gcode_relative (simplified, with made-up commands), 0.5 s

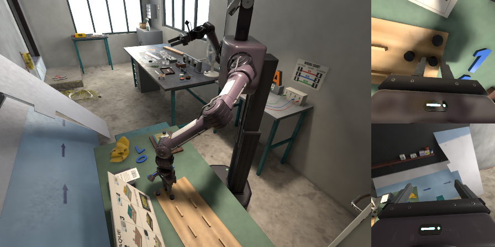R 451 -311 588, 93 23 -29, 23 -97 -2, 110. L 428 455 26, 0 0 -100, 64 -77 0, 36. Base. Camera 334 1091 878, 0 -82 -57, -100 -2 2

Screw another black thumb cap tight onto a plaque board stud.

T2 G91 G1 X0.5 Y0.3 Z-1.8 A0.0 B0.0 C0.0 S14.5
